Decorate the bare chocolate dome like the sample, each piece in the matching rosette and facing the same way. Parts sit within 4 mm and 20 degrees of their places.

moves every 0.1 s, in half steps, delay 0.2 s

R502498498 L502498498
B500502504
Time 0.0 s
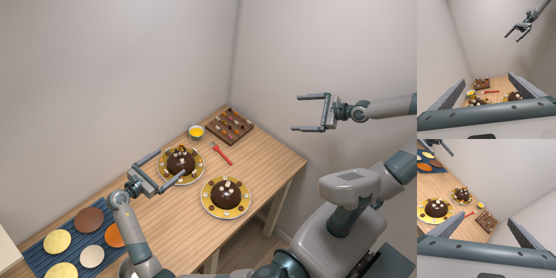C549 R605759518425550543522458588128e715678450 L479785470566507575574508434128e477821358

B501507516
B502515532
R494496492 B503522547
B503528559
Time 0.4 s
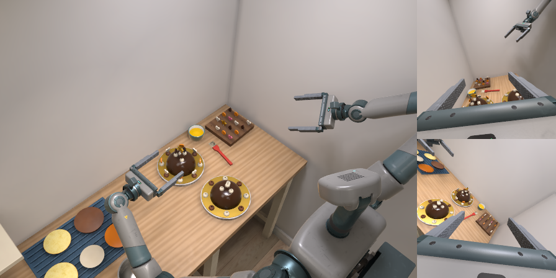C549 R600759517423550541520458589128e713679451 L476785466564507577576508436128e477821355

B504532568
B504534572
B503534573
L506496500 B502532569
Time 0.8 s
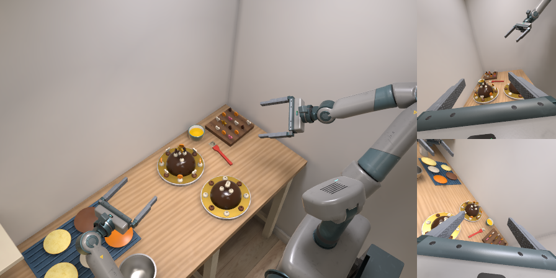C549 R562759503418550527504458591128e688678458 L449786431549507587586508450128e471821325

B502529562
B503523551
B502517538
B502510522
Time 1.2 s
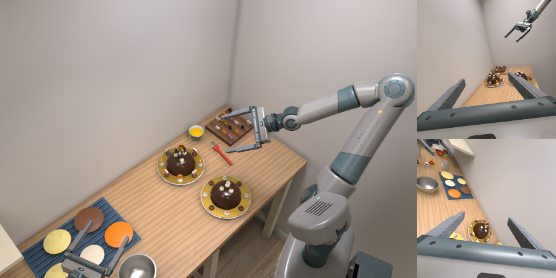C549 R530759484414550512488458590128e659678462 L432785393534507594594508466128e472821288

hold
hold
hold
hold
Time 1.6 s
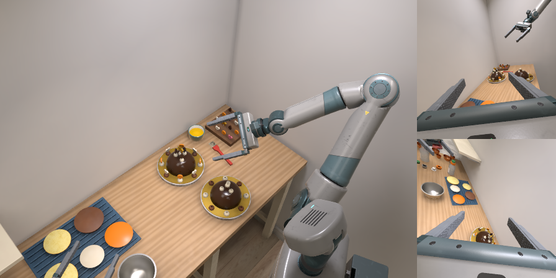C549 R517759474414550506482458589128e647678462 L426786376526507596596508473128e474821275

hold
hold
hold
hold
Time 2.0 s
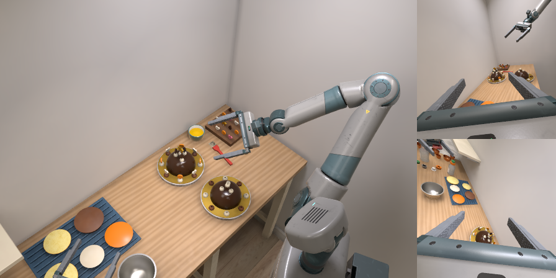C549 R518759475414550506482458589128e647678462 L426785377527507596596508473128e474821275

hold
R504496500 L502496500
R502486498e494488502 L502486498e498488502
R502472498e494472502 L502472498e498472502
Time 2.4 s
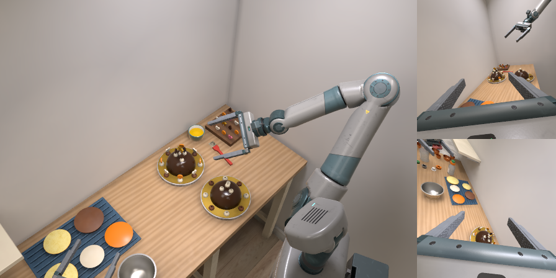C549 R518759475414550506482458589128e647678462 L426785377527507596596508473128e473821275

R502454498e494456502 L502454498e498456502
R502438498e498446500 L502438498e496444502
R502430498e500442498 L502432498e496438502
R502432498e498442500 L502432498e496438502
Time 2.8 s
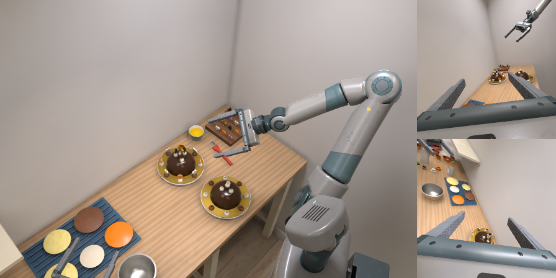C549 R518755475414550506482458589128e647676462 L426781377527507596596508473128e473818275

R502438498e496442502 L502438498e498440502
R502442498e494442504 L502440498e498442502
R502442498e494442504 L502442498e500442502
R502438498e496440502 L502438498e498440502
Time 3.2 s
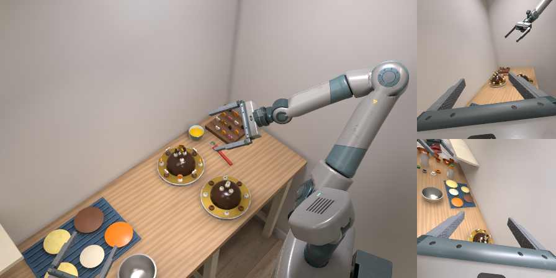C549 R518745475414550506482458589128e648667461 L426771377527507596596508473128e473808275

R504440498e494440502 L502440498e500442502
R504440498e494440502 L502440498e500442502
R504442498e492440504 L502442498e500442502
R502442498e492440504 L502442498e500442502
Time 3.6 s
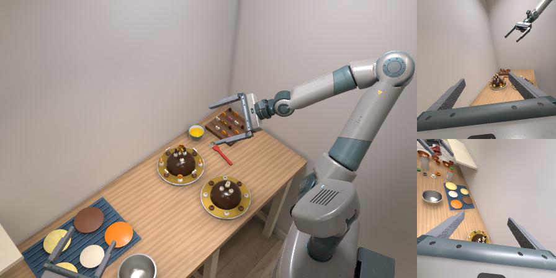C549 R518736475414550506482458589128e648658461 L426762377527507596596508473128e473799275

R502448498e488440507 L502448498e502444502
R502460498e484446509 L502460498e504454502
hold
R502488498
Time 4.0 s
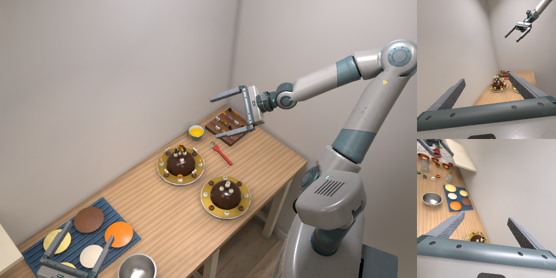C549 R518727475414550506482458589128e648649461 L426754377527507596596508473128e473791275

hold
hold
hold
L504496498
R502496498502498500500
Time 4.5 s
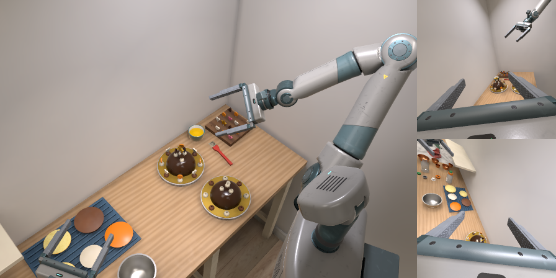C549 R518726475414550506482458589128e647645462 L426752377527507596596508473128e473787275

R500498498504496500500
R498500498508494500500
R496502496510490500500
R494502496514488499500
R492504494518484499500
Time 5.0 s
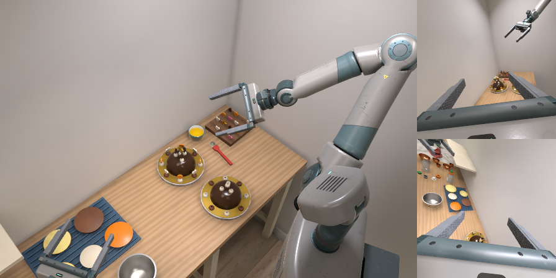C549 R517726475414550506481457588128e647645462 L426752377527507596596508473128e474787275

R490506494522482499500
R488508495526478499500
R484508493530474499500
R482508493532472498500e484522539
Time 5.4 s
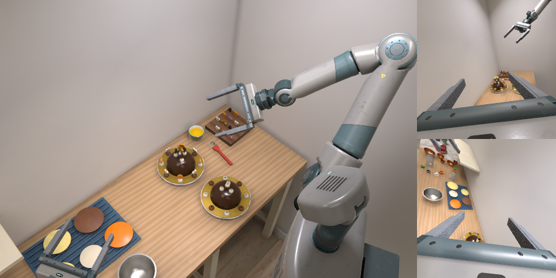C549 R516727475414550503474449582128e645646465 L426752377527507596596508473128e474787275

R482510493536468500500e484526541
R480512495538466500500e482528545
R480514495542464502500e480530543
R478514495546462502500e478532545
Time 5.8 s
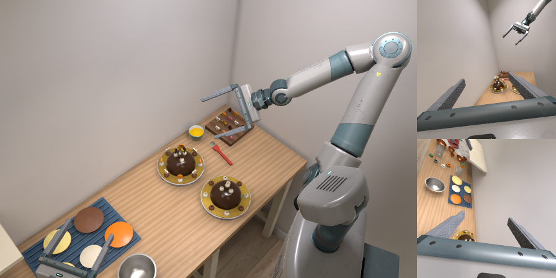C549 R513728474414551500464439570128e643649469 L426752377527507596596508473128e474787275

R476516495548460504500
R474516495552458504500 L502496498
R474518497554456505500
R474520499558456507500
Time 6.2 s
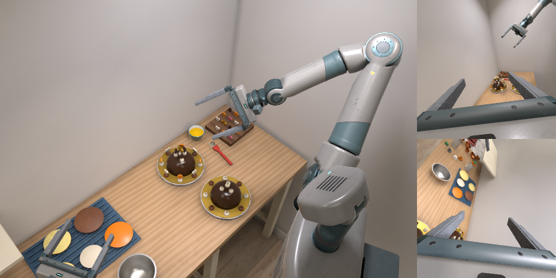C549 R509731473414551494452424543128e641653476 L426752377527507596596508473128e474787275

R474522503561454509500
R474522503563454511500
R472524505565452511500e477558553
R472524509567452513500e476558551
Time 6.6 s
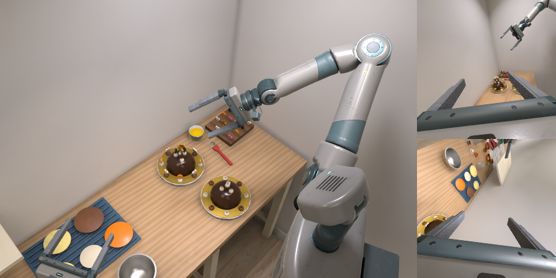C549 R505734473414551489448415511128e638659483 L426752377527507596596508473128e473787275

R473526511569452515500
R473526515573452517500
R473528519575452516500e478568547
R473530523577454518500e480572545
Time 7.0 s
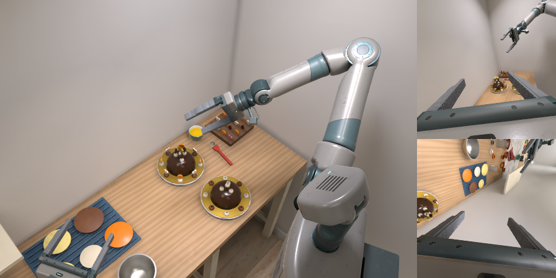C549 R500738475415550484458417464128e635669491 L426752377527507596596508473128e473787275

R475532527577454518500e482574543
R475534531579456520500e486578541
R478534535581456520500e486578537
R480538539583458520500
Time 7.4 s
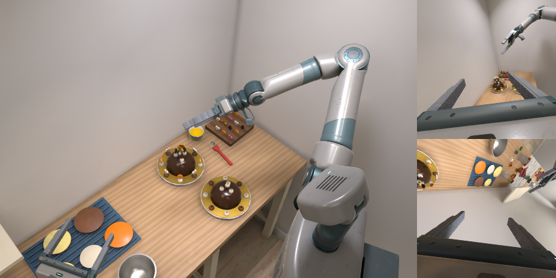C549 R496742478415549482477433429128e633680498 L426752377527507596596508473128e474787275

R482538545583460518500
R484542549585462518500
R487544555585464516500
R491546561587466516500e499586520
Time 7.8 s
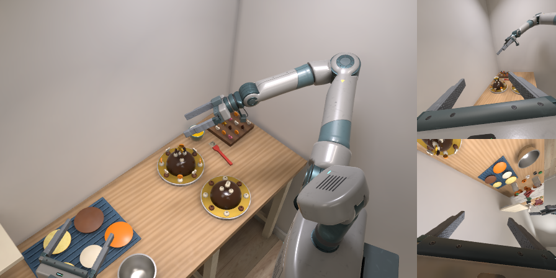C549 R492748484414547482502468405128e632692503 L426752377527507596596508473128e474787275

R495550564587468514500e499586516
R499552568587470512500e507592514
R503554572587472510500e508590510
R510558576584474508500e512586503
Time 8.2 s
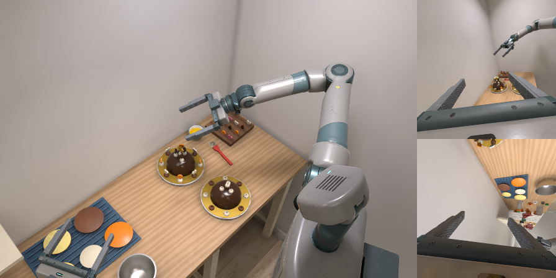C549 R489757493412546487524520405128e632706507 L426752377527507596596508473128e474787275

R516562577584474504500e512582501
R522564581584476500500e516580497
R526564581584478498500e518578495
R534566582582480496500
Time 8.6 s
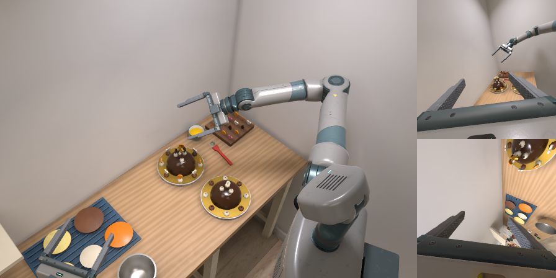C549 R489766505411546495535560428128e633720508 L426752377527507596596508473128e474787275

R542570582582482492500
R548570584580482488500e523570485
R552572584577484486500e521564483
R556574581573484482500e523564481
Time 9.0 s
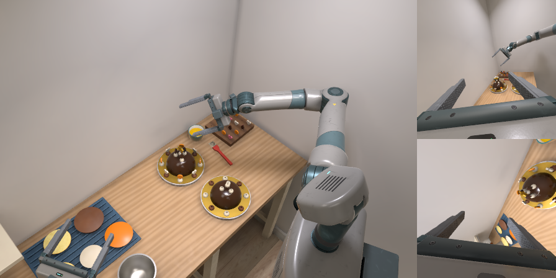C549 R492775516412547503542581460128e636733506 L426752377527507596596508473128e473787275

R560574579571484481500e525568477
R564574577569486477500e527568475
R570574575565486475500e525562475
R573574571561486473500e527558473
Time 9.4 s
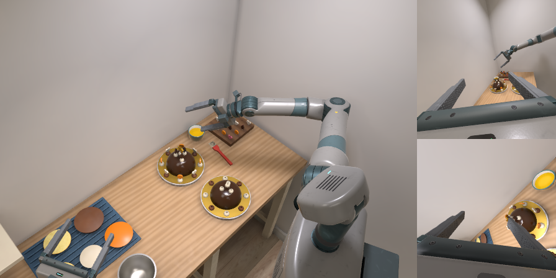C549 R500788531415550517551586504128e641744503 L426752377527507596596508473128e473787275

R575572568559488471500e525554473
R579572562555488469500e527552471
R579568558551488470500e525550471
R581566554547488468500e525546471
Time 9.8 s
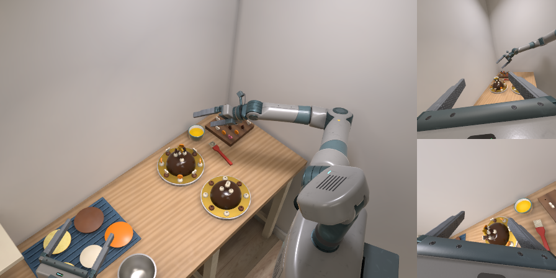C549 R511800543420554528560571535128e645753499 L426752377527507596596508473128e473787275

R580562550545490470500e523544471
R580560546541490470500e523540471
R578556540537490470500e521536473
R576552536533490470500e519532475
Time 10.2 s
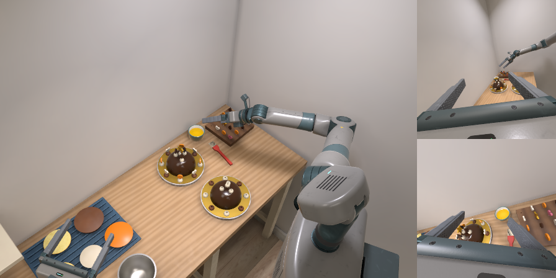C549 R521809551426557536567552554128e650760494 L426752377527507596596508473128e473787275

R572550531529492471500e517530475
R567542529527492473500e515526477
R563538525523494475500e513524479
R557534521521494479500e513520481
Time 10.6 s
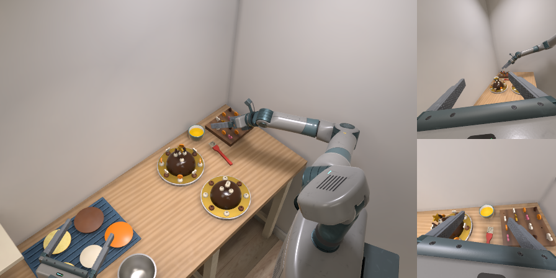C549 R534819558434561545570527567128e654765490 L426752377527507596596508473128e473787275

R551530516517494481500e511518483
R545524512515496483500e509516486
R537518510511496485500e506512490
R530516507509498488500e504510492
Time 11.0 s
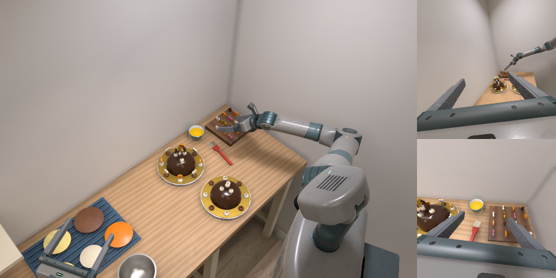C549 R543826562440563549569510571128e656768487 L426752377527507596596508473128e474787275

R522510505506498492500e500508496
hold
R508500500
hold
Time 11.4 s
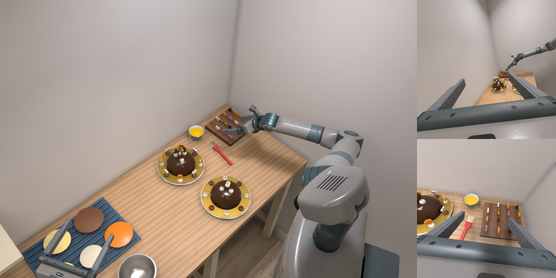C549 R547828564443564552569502573128e657770485 L426752377527507596596508473128e473787275

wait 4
R502494496
R502494494
hold
hold
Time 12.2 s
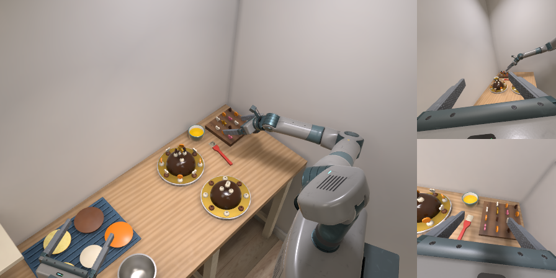C549 R549829564444564552568500573128e658770485 L426752377527507596596508473128e473787275

hold
R498506502502500500460
R492518506502500500460e483494515
R487532515502500500460e473490523
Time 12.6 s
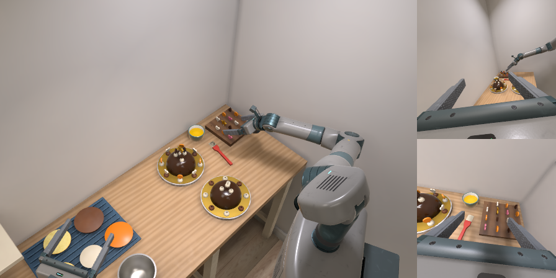C549 R549829564444564552568500573128e658770485 L426752377527507596596508473128e473787275

R483544519500500500460
R479554523500500500460
R475562525500500500472
R471564527
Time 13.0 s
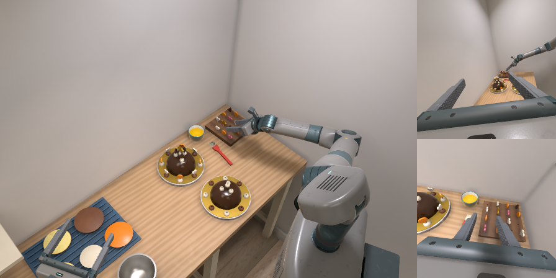C549 R547832566444564553568500573056e655769487 L426752377527507596596508473128e473787275

R471564527e439520521
R473562525e441520519
R475556523
R479548519
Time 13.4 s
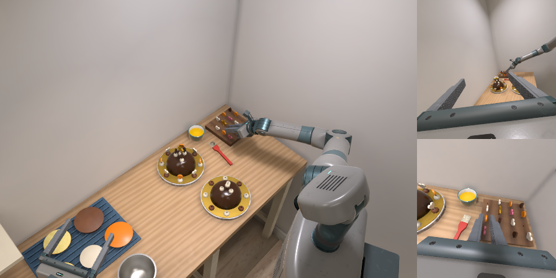C549 R543843571444564552568500573020e647773489 L426752377527507596596508473128e473787275

R483540515500500500494
R486528511e464510510
R492518506
R496508502
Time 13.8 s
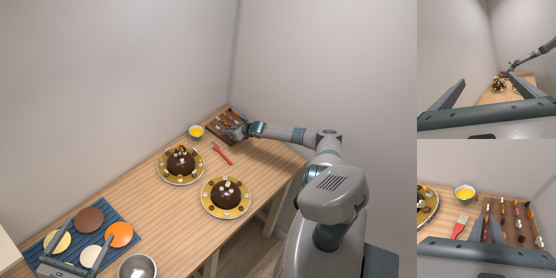C549 R539852574444564553568500573018e640776491 L426752377527507596596508473128e474787275

hold
hold
R502498496500500500493
hold
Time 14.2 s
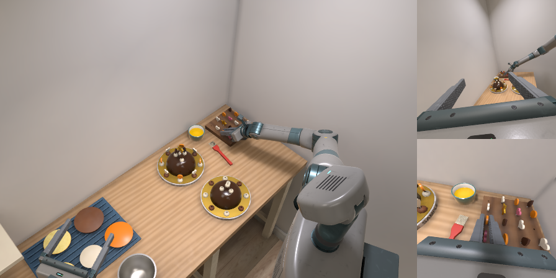C549 R538855575444564552568500573014e637776492 L426752377527507596596508473128e473787275

hold
hold
hold
hold
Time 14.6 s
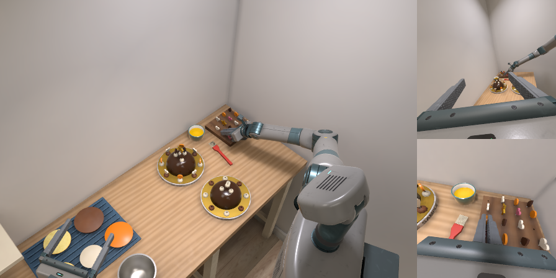C549 R538855576444564553568500573005e637776492 L426752377527507596596508473128e473787275

hold
R502496496
R502482496
R502464496
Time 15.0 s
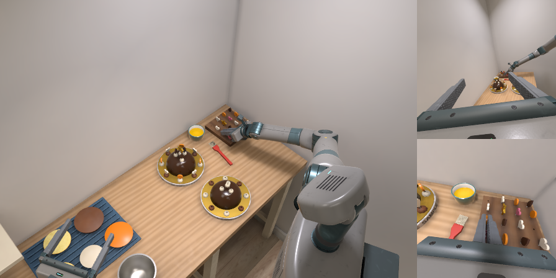C549 R538855576444564553568500573005e637776492 L426752377527507596596508473128e473787275

R500434496
R498412490500504500500
R492414462500510500500e530492491
R485424433500516500500e528534467
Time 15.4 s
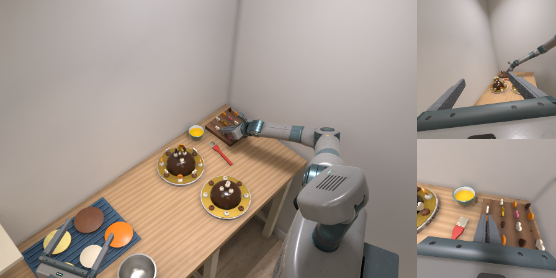C549 R538849575444564553568500573005e638774493 L426752377527507596596508473128e473787275

R479446399500524500500
R474462379502532500500
R472476365502536500500e480626419
R469486357502538502500e458632414
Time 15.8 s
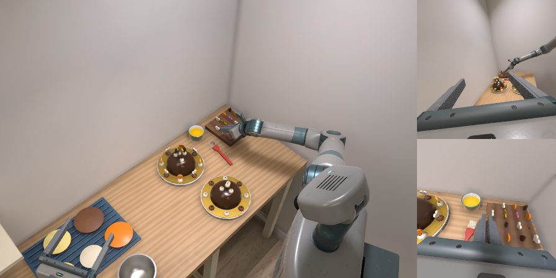C549 R535839565449565556574500567005e643775490 L426752377527507596596508473128e474787275

R469492355502538502500e442628411
R467498351502538502500e426622409
R467502351500538502500e412616408
R467506349500538500500e401608405
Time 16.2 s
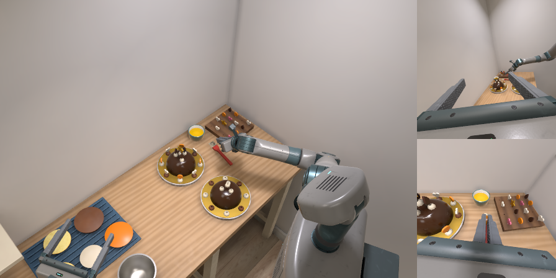C549 R530838544461564566586499551005e640794477 L426752377527507596596508473128e473787275

R467508349500538500500
R467510349500538500500
R467512349500540500500
R467514349500538500500e380574386
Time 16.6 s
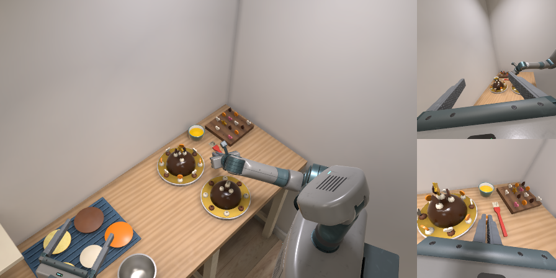C549 R525839521475564572594500533005e627811463 L426752377527507596596508473128e473787275

R467516351500538500500
R467518355500536500500
R472520371500528500500e408544370
R477522391500520500500e427536361
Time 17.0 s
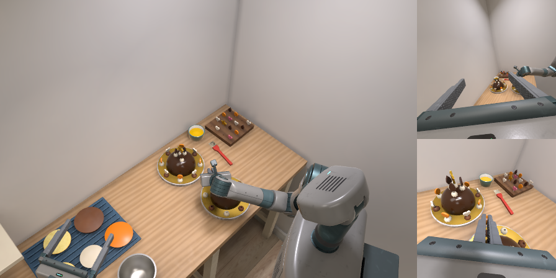C549 R521841501488564576599500516005e610823446 L426752377527507596596508473128e474787275

R484524421500512500500e452526376
R492522448e472516409
R497516472e485508447
hold
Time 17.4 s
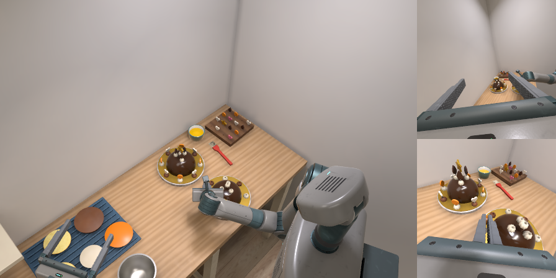C549 R516845482499564577600500502005e598829426 L426752377527507596596508473128e474787275

hold
hold
hold
hold
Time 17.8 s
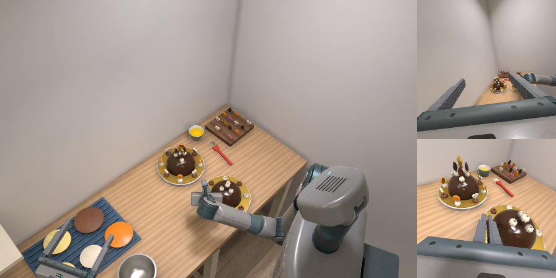C549 R516847479499564577600500501005e597830419 L426752377527507596596508473128e474787275

hold
R502498502
R504500504
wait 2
R502500502
hold
